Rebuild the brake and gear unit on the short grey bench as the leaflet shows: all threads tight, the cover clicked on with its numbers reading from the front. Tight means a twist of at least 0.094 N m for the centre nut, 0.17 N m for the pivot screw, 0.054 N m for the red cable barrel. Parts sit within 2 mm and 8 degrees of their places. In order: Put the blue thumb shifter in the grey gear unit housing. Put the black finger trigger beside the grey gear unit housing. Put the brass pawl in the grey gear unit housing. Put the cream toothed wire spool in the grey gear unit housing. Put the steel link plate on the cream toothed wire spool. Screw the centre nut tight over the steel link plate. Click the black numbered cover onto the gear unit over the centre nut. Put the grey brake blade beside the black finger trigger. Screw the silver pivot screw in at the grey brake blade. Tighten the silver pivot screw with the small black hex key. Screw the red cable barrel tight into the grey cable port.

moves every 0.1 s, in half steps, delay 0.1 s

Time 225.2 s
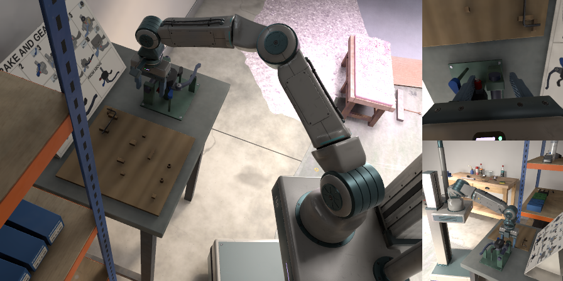C553 R482735467498600498406499534069e561654439

R481538504
R480532503
hold
hold
R481512502
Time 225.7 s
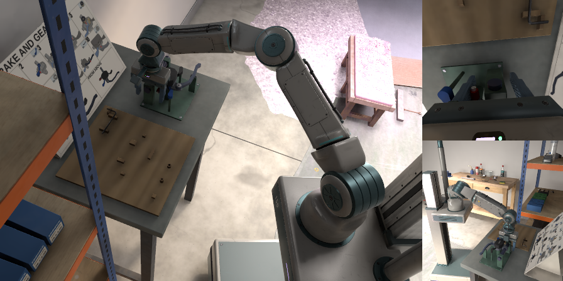C553 R482742467497600500406497534070e561656439

hold
hold
R495512496
R508508494
R508494494
R508470497
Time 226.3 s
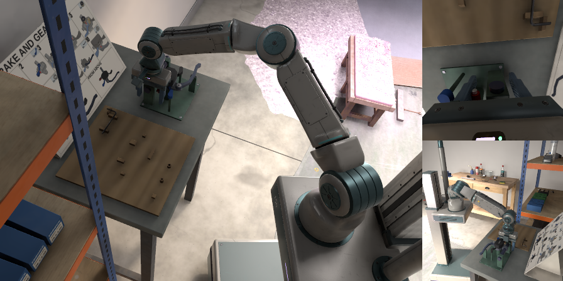C553 R482743466496600500406496533065e562655439

R503446500e510478497
R500438503e510480497
R489456508e494494495
R480484510
R479508506
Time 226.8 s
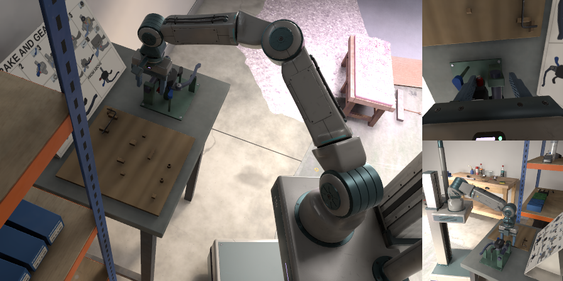C553 R482732467496600500406497533067e564651438

R482516506
R484530505
R482542503
R481548504501498504506
R481548504
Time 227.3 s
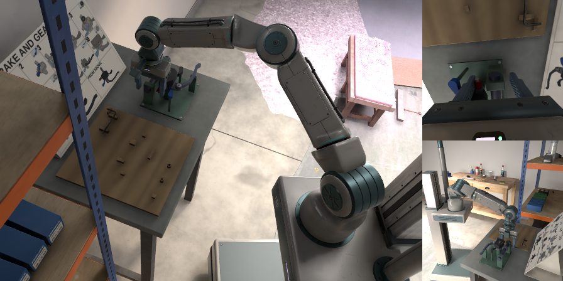C553 R482736467499600499406499534069e561654438

R480542503
R478536501
R478524501
hold
hold
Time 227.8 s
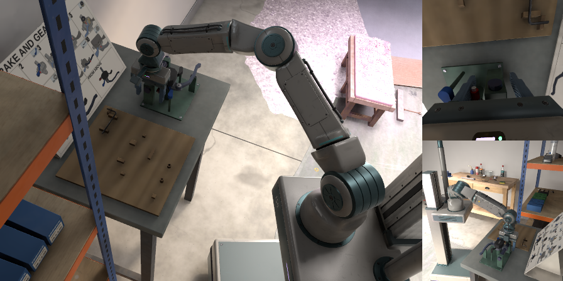C553 R482741467497600500406498534069e561656439

hold
R495512496
R507508492e519492508
R509484496e521482504
R506452498e515474496
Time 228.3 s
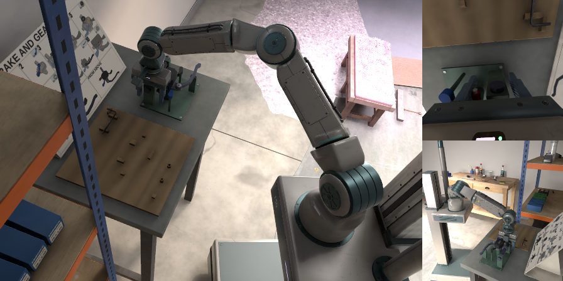C553 R482742466496600499406497533065e562655439

R506428501e513464490
R506428501e513466490
R505428504500502500500e513468490
R510428503
R535428494
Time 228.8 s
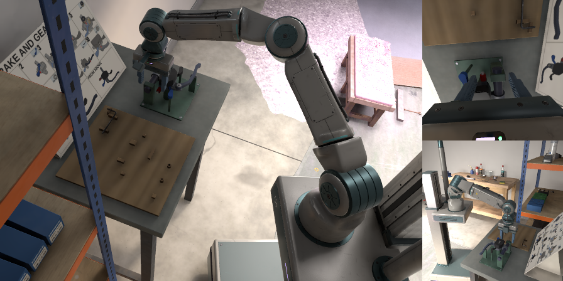C553 R483725466496600500406496534065e566648438

R564428485
R583428481e582428489
R584428479
R584430479
R578432481
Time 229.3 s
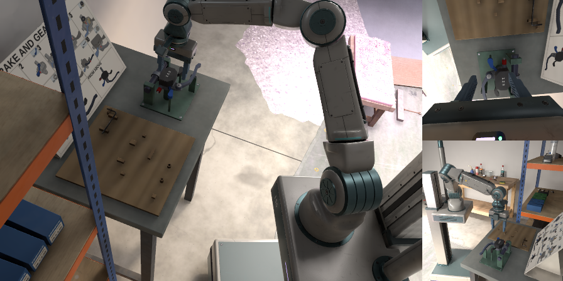C553 R500707463496600500406496534065e581632434

R552456486
R521482494
hold
hold
hold
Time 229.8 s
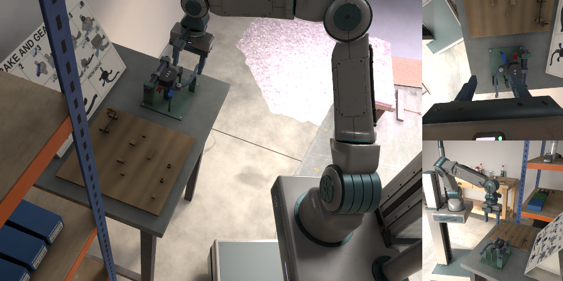C553 R509699460496600500406496533065e591623429

hold
hold
hold
hold
hold
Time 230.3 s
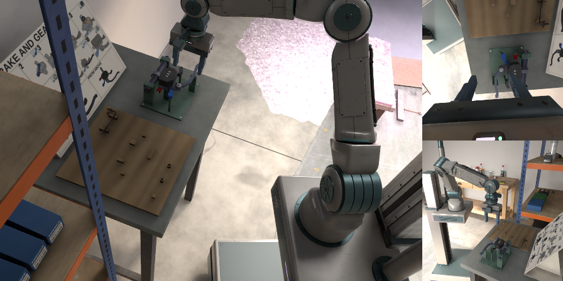C553 R509699460496600500406496533065e591623430

hold
hold
hold
hold
hold
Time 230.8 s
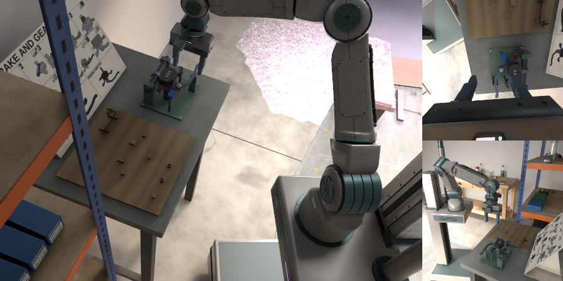C553 R509699460496600500406496533065e591623430

done
